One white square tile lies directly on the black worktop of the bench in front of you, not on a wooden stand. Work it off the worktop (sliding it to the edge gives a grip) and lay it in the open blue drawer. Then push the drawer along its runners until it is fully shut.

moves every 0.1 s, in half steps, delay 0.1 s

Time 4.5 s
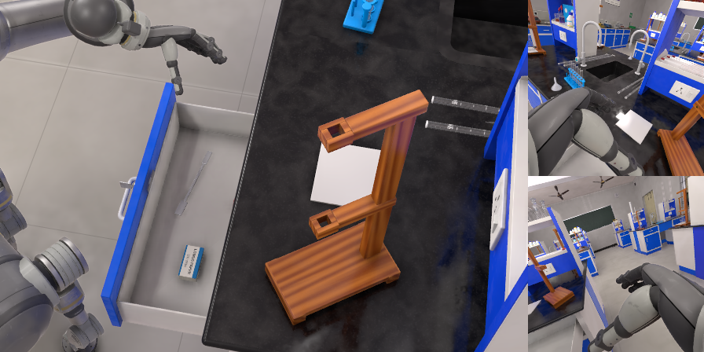C559 R379820366570547554566486426081t513490603i518589604m503590605r489590602l476588586e288860391 L473795478552565445431494428081t513510603i518411604m503411605r489410602l476412586e418822538

hold
L515506500497504497500
L538518503496512493500
L561530503493520487500
L575538504490526484500
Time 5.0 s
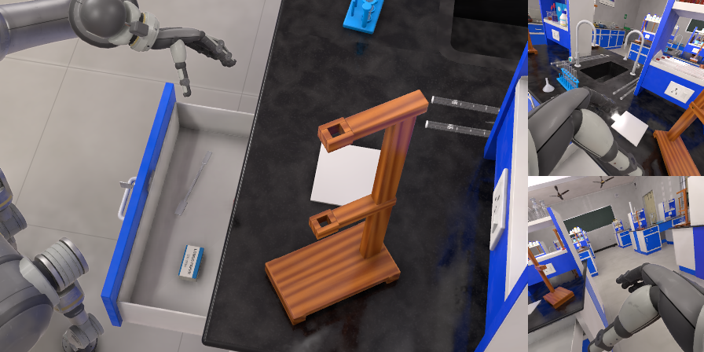C559 R379820366570547554566486426081t513490603i518589604m503590605r489590602l476588586e288860391 L479797478551562441427495432081t513510603i518411604m503411605r489410602l476412586e416825538

L575542502487528481500
L568542499486528479500e456544490
L557542498486528477500e459534494
L547542498487528474500
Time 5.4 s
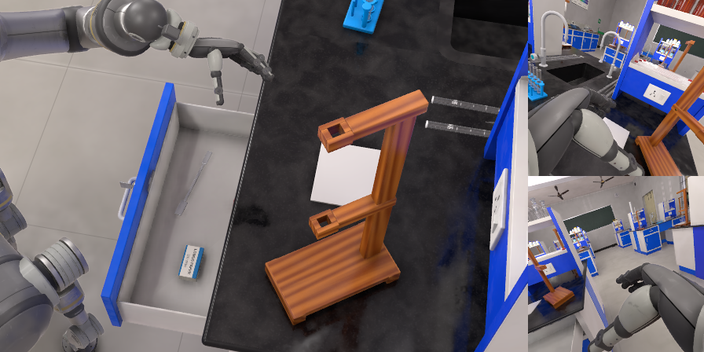C559 R379820366570547554566486426081t513490603i518589604m503590605r489590602l476588586e288860391 L493805478545550426414500448081t513510603i518411604m503411605r489410602l476412586e407835536

L538542497487526474500
L532542494485526475500
L525542494485524473500
L519542493485524473500
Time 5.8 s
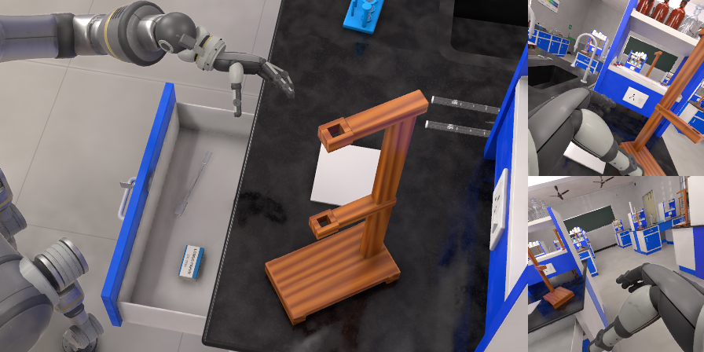C559 R379820366570547554566486426081t513490603i518589604m503590605r489590602l476588586e288860391 L501814476536534413407513466081t513510603i518411604m503411605r489410602l476412586e400840536

L515538492487520474500
L509532496490514478500
L507528496491510482500e500498502
L507530496494510483500e496550452
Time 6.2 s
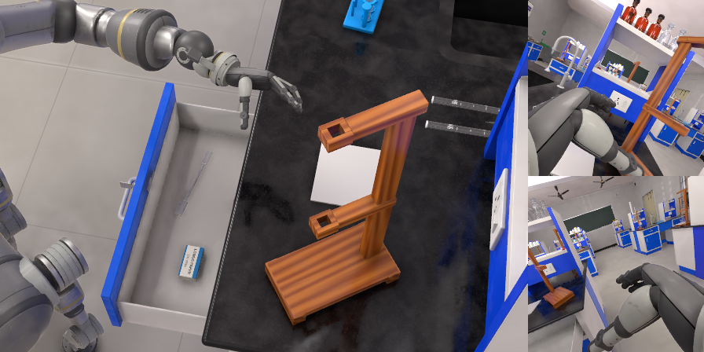C559 R379820366570547554566486426081t513490603i518589604m503590605r489590602l476588586e288860391 L503821475530521407407527476081t513510603i518411604m503411605r489410602l476412586e399834542

L507542486492510477500
L508554473490510469500
L512562458490504469500
L520564448494494475500
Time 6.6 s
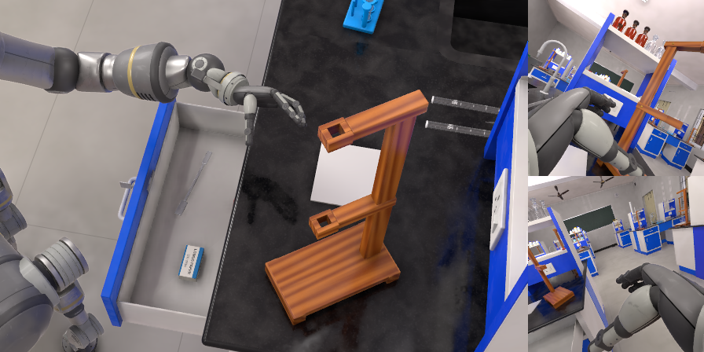C559 R379820366570547554566486426081t513490603i518589604m503590605r489590602l476588586e288860391 L505831471526510404411541480081t513510603i518411604m503411605r489410602l476412586e398851522

L531558445499482488500
L539546449504474499500
L544532460507468511500
L542522471506468517500
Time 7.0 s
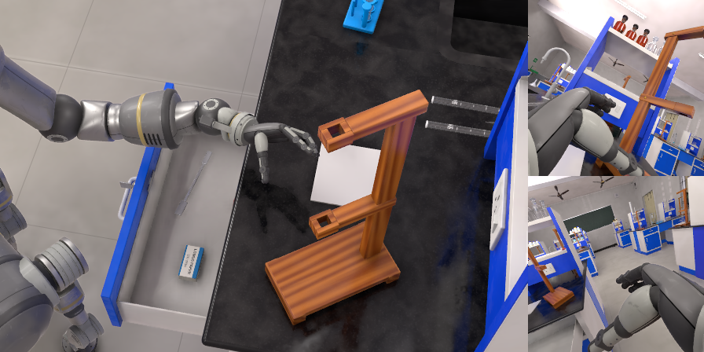C559 R379820366570547554566486426081t513490603i518589604m503590605r489590602l476588586e288860391 L511841461537506407417547470081t513510603i518411604m503411605r489410602l476412586e399858499

L533514485506474515500e517484541
L525502494503482512500e534460595
L517502496502486510500e554426633
L514508497503486512500
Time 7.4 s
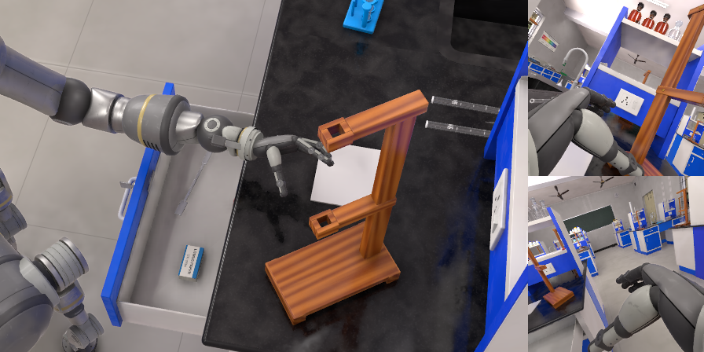C559 R379820366570547554566486426081t513490603i518589604m503590605r489590602l476588586e288860391 L520844457553515417420539455081t513510603i518411604m503410605r489410602l476412586e404855506

L516510500504482516500
L525514500506474523500
L528514505509472527500
L527512508509472527500
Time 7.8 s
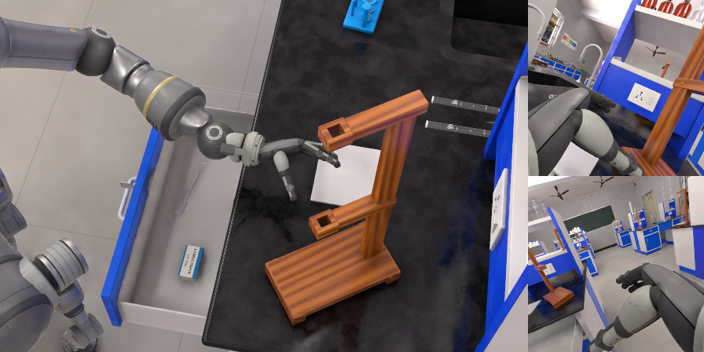C559 R379820366570547554566486426081t513490603i518589604m503590605r489590602l476588586e288860391 L524847457563525426423531445081t513510603i518411604m503410605r489410602l476412586e416838524

L520510514508472525500
L513512519508470525500
L510514524508470525500
L507514527508472523500e502518475
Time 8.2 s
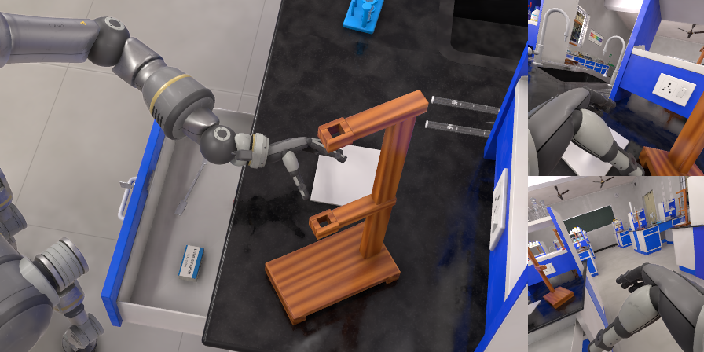C559 R379820366570547554566486426081t513490603i518589604m503590605r489590602l476588586e288860391 L528850461571542443431521431081t513510603i518411604m503410605r489410602l476412586e424830524

L506512525507476521500e484546461
L503510520506480517500e478554452
L503506512504488509500e485536467
L501502506e494514485
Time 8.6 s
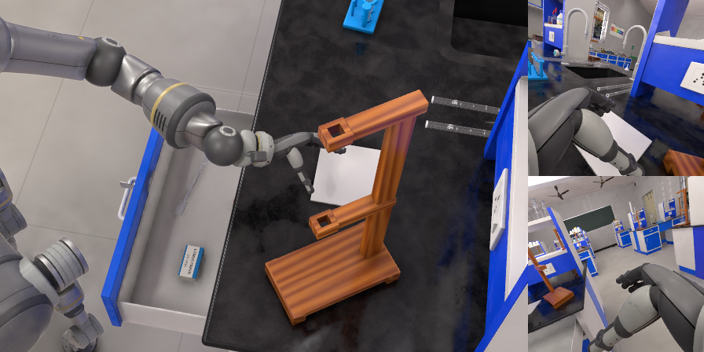C559 R379820366570547554566486426081t513490603i518589604m503590605r489590602l476588586e288860391 L529853466572553456440516422081t513510603i518411604m503410605r489410602l476412586e423837517

hold
hold
hold
hold
L509510496
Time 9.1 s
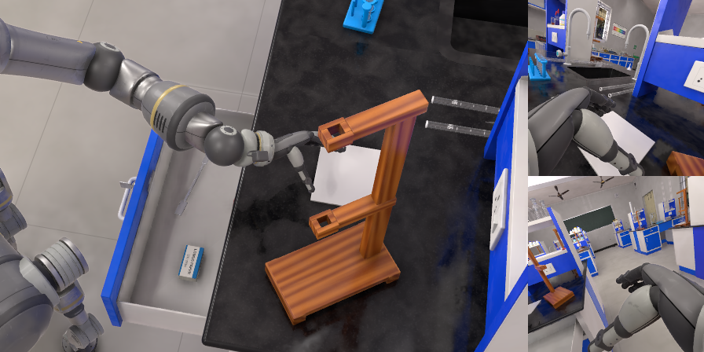C559 R379820366570547554566486426081t513490603i518589604m503590605r489590602l476588586e288860391 L530853467572554458441516421081t513510603i518411604m503410605r489410602l476412586e422839515

L518518489
L529526484
L537532482
L537534482
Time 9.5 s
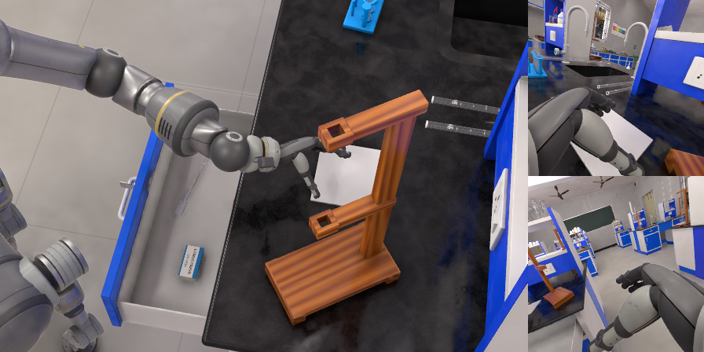C559 R379820366570547554566486426081t513490603i518589604m503590605r489590602l476588586e288860391 L533856465572554458441516421081t513510603i518411604m503410605r489410602l476412586e423839511

L534534481
L527530485
L520528489
L509522496
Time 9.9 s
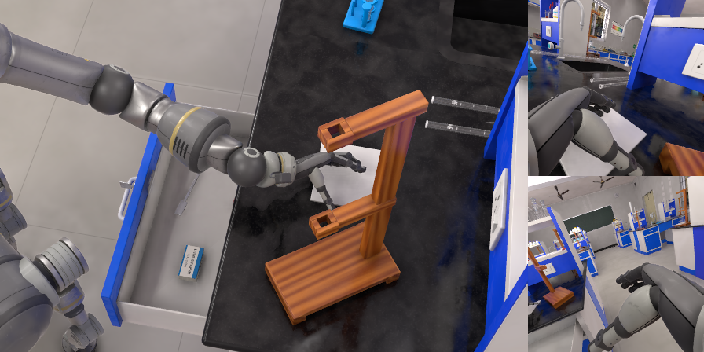C559 R379820366570547554566486426081t513490603i518589604m503590605r489590602l476588586e288860391 L540864461572554458441516421081t513510603i518411604m503410605r489410602l476412586e427840501

L504518499
L500514500
L500510500
hold
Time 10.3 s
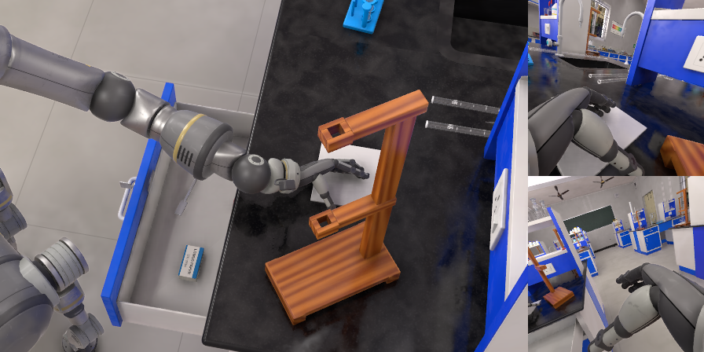C559 R379820366570547554566486426081t513490603i518589604m503590605r489590602l476588586e288860391 L542867461573554458441516421081t513510603i518411604m503410605r489410602l477412586e428840498

hold
hold
L492504500l498501501
L484506500
L467506500l497501501
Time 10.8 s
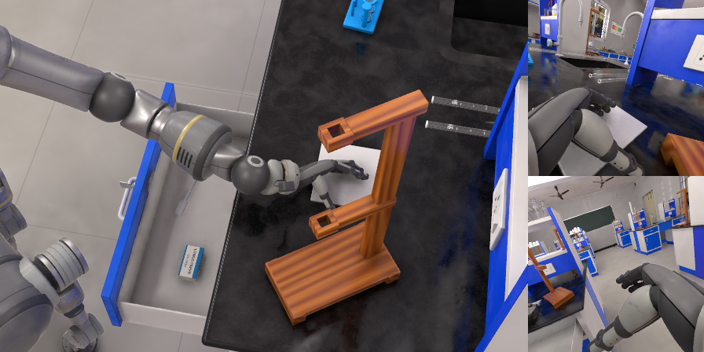C559 R379820366570547554566486426081t513490603i518589604m503590605r489590602l476588586e288860391 L541868461573554458441517421081t513510603i518411604m503410605r490409602l478411585e427840498

L452506500
L442504500r498501500
L436504500l496502501
L434506498
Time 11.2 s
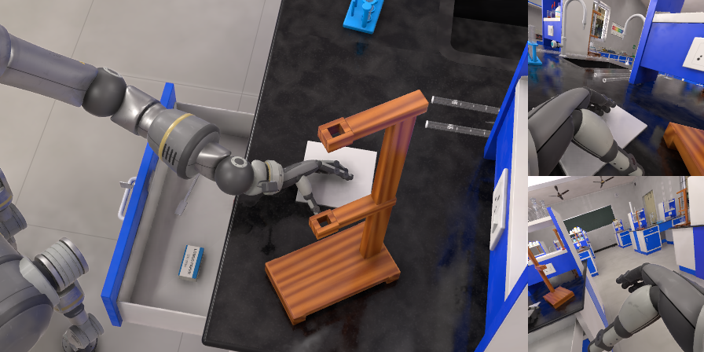C559 R379820366570547554566486426081t513490603i518589604m503590605r489590602l476588586e288860391 L532868461573554458441517421081t513510603i518411604m503410605r490409602l478411585e422844504

L434506498r498502501l496502501
L432506499l496502502
L432506499
L432506499l496504502
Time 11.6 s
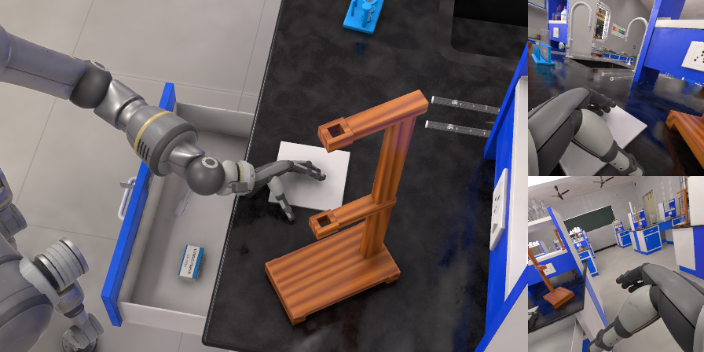C559 R379820366570547554566486426081t513490603i518589604m503590605r489590602l476588586e288860391 L521868460573554458441517421081t513510603i518411604m503410605r490409602l477411585e413847512

L434506498l495503502
L434506498l495503502
L434506498l495502501
L440506499l495503502
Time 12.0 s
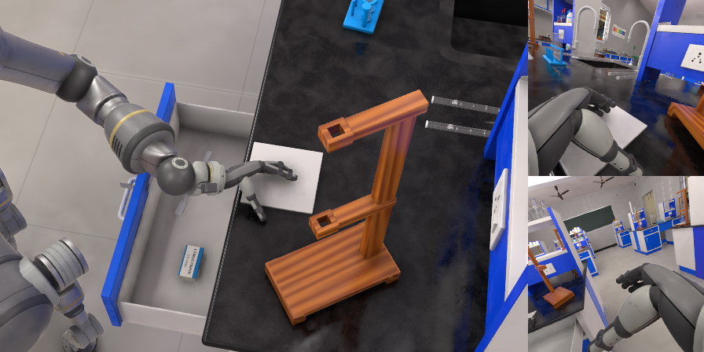C559 R379820366570547554566486426081t513490603i518589604m503590605r489590602l476588586e288860391 L505868460573554458441518421081t513510603i518411604m503410605r489410602l477412586e405850517

L448506499
L463506499l495503501e481502513
L473504501
L485496500r500502500
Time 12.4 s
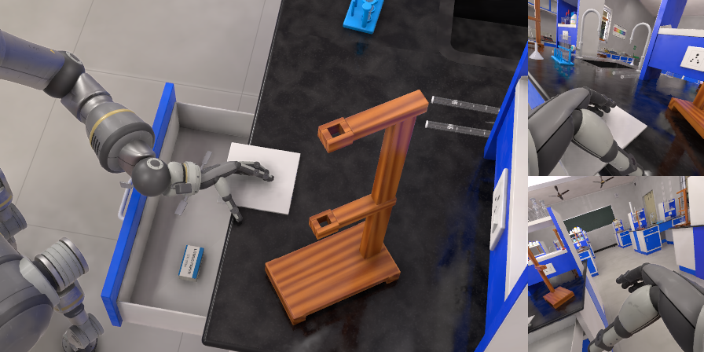C559 R379820366570547554566486426081t513490603i518589604m503590605r489590602l476588586e288860391 L495868460573554458441518421081t513510603i518411604m503410605r489410602l477412586e399851520

L491486498r500501500
L496478499l496501500
L498476500r501498500l498498499
L500484502l502496498
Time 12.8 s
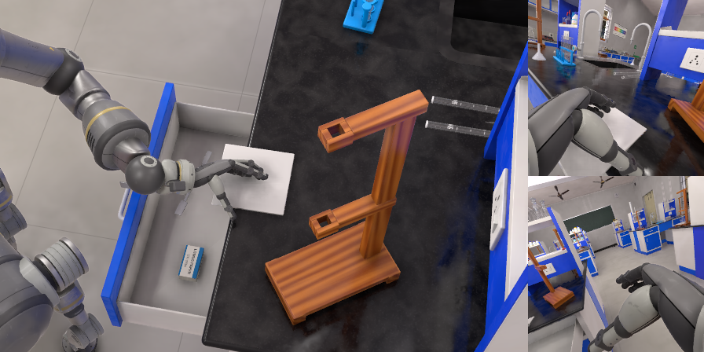C559 R379820366570547554566486426081t513490603i518589604m503590605r489590602l476588586e288860391 L493866459572554458441517421081t513510603i518411604m503410605r489412602l474416588e399850521

Ll503495497
hold
hold
L494494501492496500500t500497501i500503501m500503500r500504500l501503502
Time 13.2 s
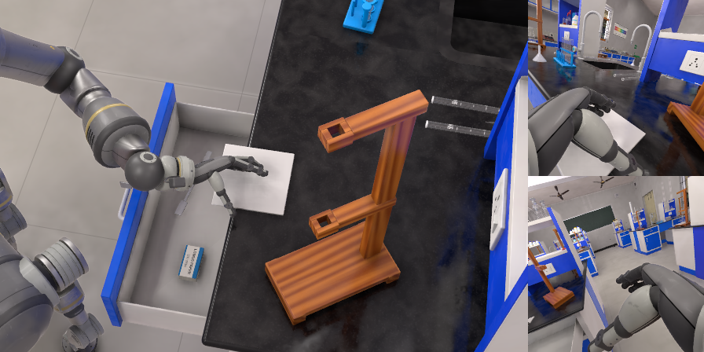C559 R379820366570547554566486426081t513490603i518589604m503590605r489590602l476588586e288860391 L493863460572554458441516421081t513511603i518411604m503410605r490410602l476413587e399850522

L486488503484490500500t500493501i500507501m500507500r500507500l500506503
L479482505478486501500t500490501i500510501m500510500r500510500l500508504
L477480508473482501500t500489500i500510500m500511500r500510500l500509504
L475482508469482500500t500489500i500510500m500511500r500511500l500509503
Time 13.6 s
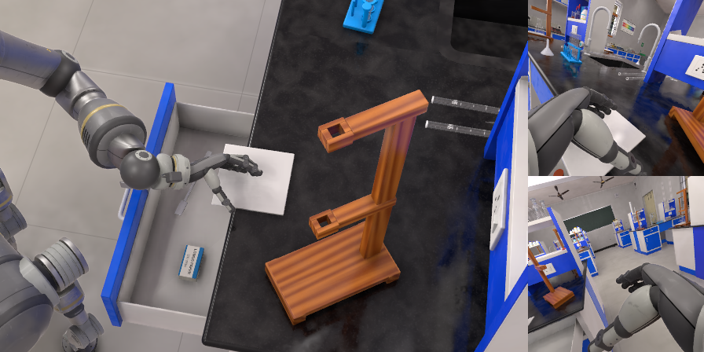C559 R379820366570547554566486426081t513490603i518589604m503590605r489590602l476588586e288860391 L490861460575550457446508416074t513504605i518418606m503417605r490417602l477419589e396852521

L473486507469482500500t500489500i500510500m500511500r500511500l500508502
L473490507469482500500t500494500i500502500m500502500r500506500l500503500
L475492508469480500500t501481498i500509499m500505499r500505500l500503500
L477494508469480500500t500498500i500501500m500502500r500501500l500500499
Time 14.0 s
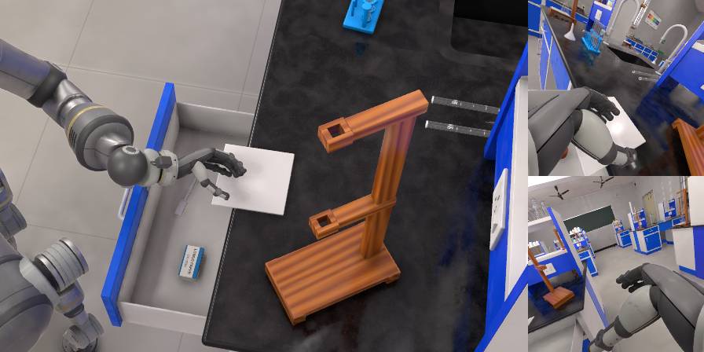C559 R379820366570547554566486426081t513490603i518589604m503590605r489590602l476588586e288860391 L485857462580542457456491410052t513493604i518429606m503428605r490428602l477428592e389856516

L477496506469482500500t500497500i500502500m500502500r500502500l500502500
L477500506469482500500t499506500i500499500m500502500
L477502506469482500500t500503500i500501500m500502500
L479504505469482500500
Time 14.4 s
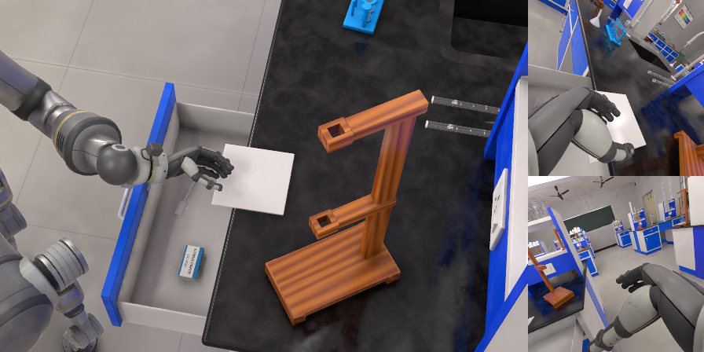C559 R379820366570547554566486426081t513490603i518589604m503590605r489590602l476588586e288860391 L480856463587530460470467410043t513487604i518431605m503431605r490431602l477430592e381860511

L479506505469482500500
L481508505469482500500e479506489
L481510505469482500500e491500504
L485512506469482500500e494498510
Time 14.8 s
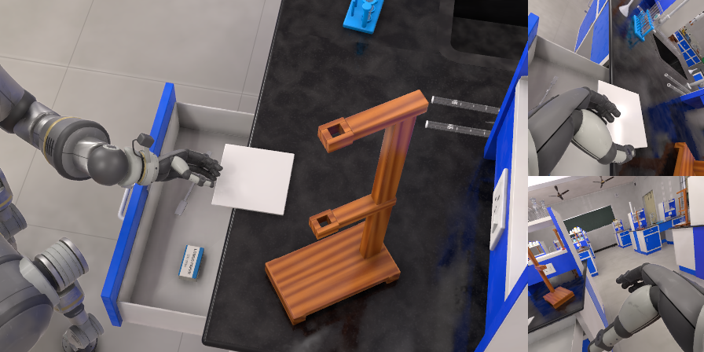C559 R379820366570547554566486426081t513490603i518589604m503590605r489590602l476588586e288860391 L476857465592522466482447417044t513489604i518432605m503432605r490431602l477430592e375862506

L484514504467482500500e494496510
L486516503467482500500e496496509
L488516503469482500500e496498507
L490518502469482500500e487502497
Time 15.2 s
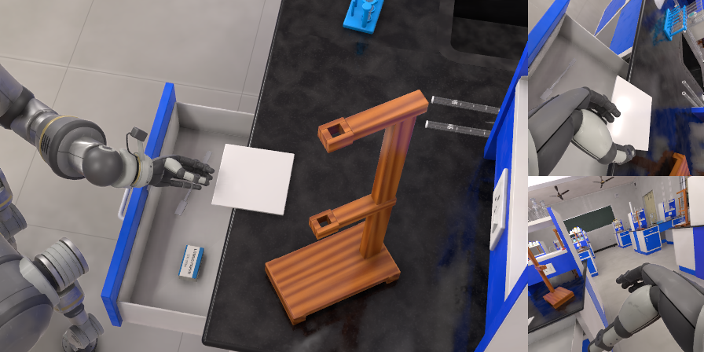C559 R379820366570547554566486426081t513490603i518589604m503590605r489590602l476588586e288860391 L472859466596514474492429430044t513489604i518432605m503432605r490431602l477431592e374861508

L492518502469482500500e487502497
L493520504468482498500e493500504
L495520503468484498500e497498511
L495520503469484500500e499496513
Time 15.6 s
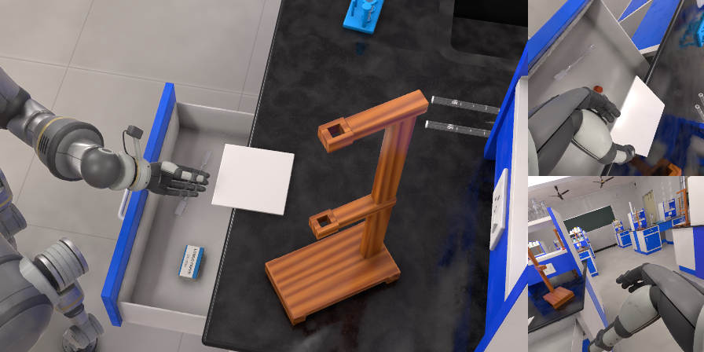C559 R379820366570547554566486426081t513490603i518589604m503590605r489590602l476588586e288860391 L471863467599508485499415448044t513489604i518432605m503432605r490431602l477431592e372861508

L495520503469484500500e499496513
L493522506468482498500e497496511
L493522506467482498500e488500503
L493520504467484498500e486498503
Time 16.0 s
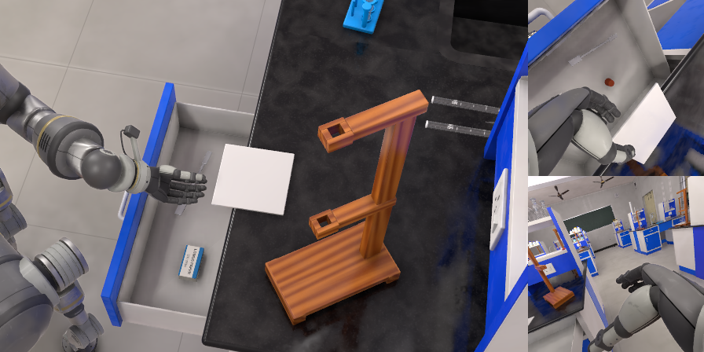C559 R379820366570547554566486426081t513490603i518589604m503590605r489590602l476588586e288860391 L469867468600505496503405469044t513489604i518432605m503432605r490431602l477431592e371861511

L493520506469486500500e490496511
L494518508475488498500e490496511
L495514505481490499500e495496512
L496508501489494499500e500496508
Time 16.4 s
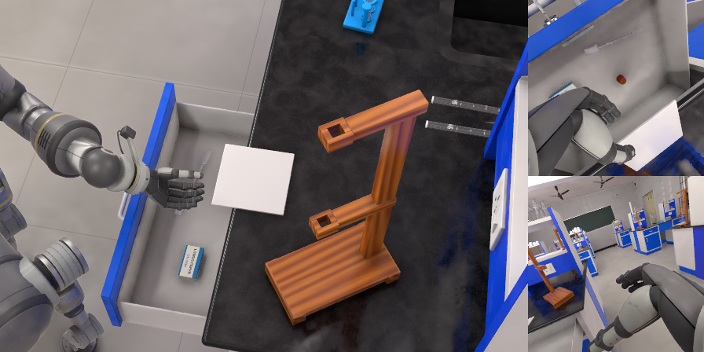C559 R379820366570547554566486426081t513490603i518589604m503590605r489590602l476588586e288860391 L468871470600504506504400492044t513489604i518432605m503432605r490431602l477431592e369860512

Le501498504
hold
hold
L515500500t500499500i500502500m500501500r500502500l500501500
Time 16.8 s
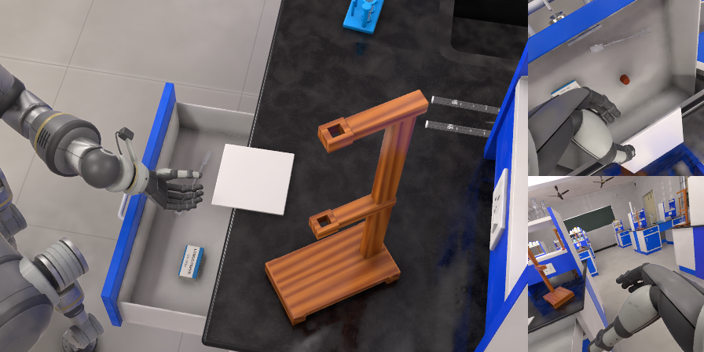C559 R379820366570547554566486426081t513490603i518589604m503590605r489590602l476588586e288860391 L468873470600503508503400497044t513489604i518432605m503432605r490431602l477431592e368860513

L531500500t500495500i500505500m500505500r500505500l500504500
L544500501i500505500
L546500501i500505500m500505500r500505500l500504500
L542500502t500496500i500505500m500505500r500505500l500504500
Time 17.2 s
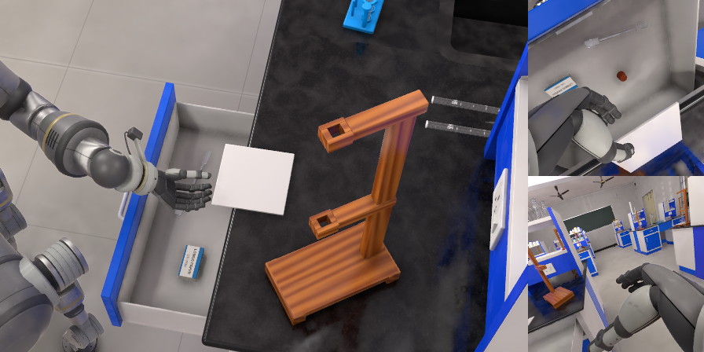C559 R379820366570547554566486426081t513490603i518589604m503590605r489590602l476588586e288860391 L473873470600503508503400497037t513485604i518436605m504436605r490435603l477434592e373860512

L538500503i500505500m500505500r500506500l500504500
L530498503t500496500i500505500m500505500r500506500l500504500
L521500501t500496500i500505500m500505500r500506500l500505500
L513500501t500496500i500505500m500505500r500506500
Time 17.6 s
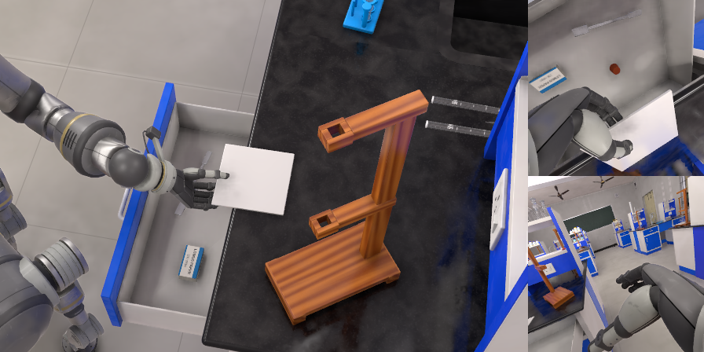C559 R379820366570547554566486426081t513490603i518589604m503590605r489590602l476588586e288860391 L481872471600503508503400496027t513482604i518442605m504442605r490442603l477438592e379860511

Lt500496500i500505500m500505500r500506500l500505500
Lt500496500i500505500m500505500r500506500l500505500
Lt500496500i500506500m500505500r500506500l500505500
Lt500496500i500506500m500505500r500506500l500505500
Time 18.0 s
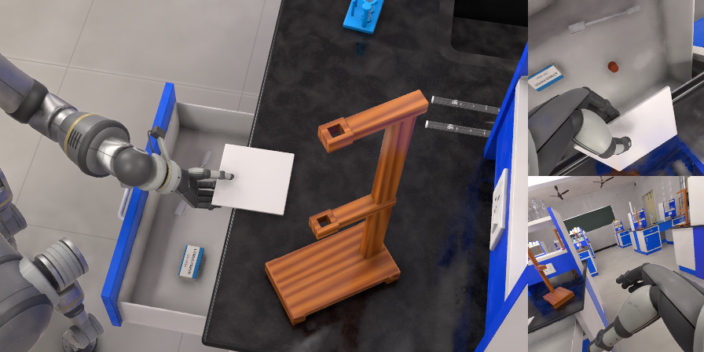C559 R379820366570547554566486426081t513490603i518589604m503590605r489590602l476588586e288860391 L483872471600503508504400497017t513477604i518448606m504448605r490449603l477444592e381860511

Lt499496500i500506500m500505500r500506499l500505500
Lt499496500i500506500m500505500r500505499l500505500
Lt500496500i500506499m500505500l500505500
Lt500495500i500504499m500505500l500506500
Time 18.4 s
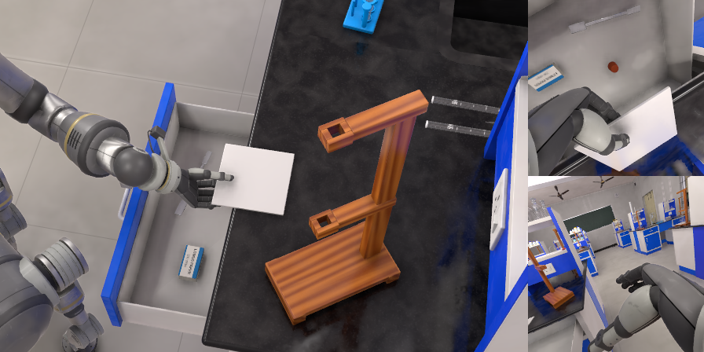C559 R379820366570547554566486426081t513490603i518589604m503590605r489590602l476588586e288860391 L483872471600503508504400496006t513473604i518454606m504454605r490455602l477450592e381860511

Lt500497500m500503500
Lt502485495i499509497m500503498r500505500l500507500
Lt504471485i498517492m500507495
L500492500t506462475i498524487m501510493r501506497
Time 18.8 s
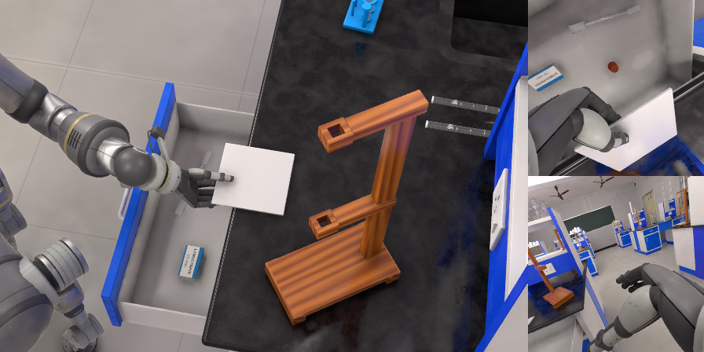C559 R379820366570547554566486426081t513490603i518589604m503590605r489590602l476588586e288860391 L483872471600503508504400496001t513471605i518457606m503457606r490457602l477456592e381860511

L498484500t505463477r501507496l501503499
L492478502t505463476i497525486m501511494e492502494
L484474502t505464477r501505498e483506490
L474470504i497526485e479504497
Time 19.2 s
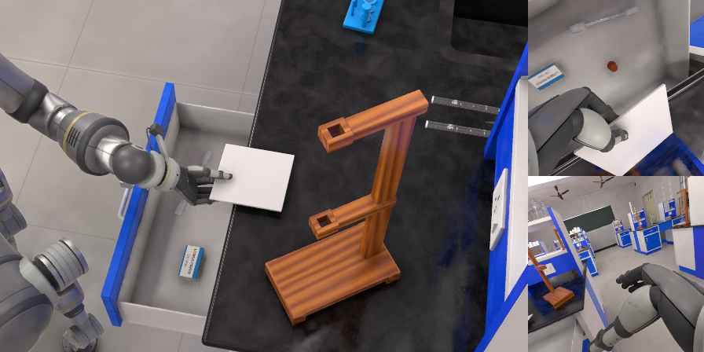C559 R379820366570547554566486426081t513490603i518589604m503590605r489590602l476588586e288860391 L482870471600503508504400496000t514468604i517456606m504458604r489460601l477461592e380860510

L467470506t503464477
L468474506
L474480504
L486490501
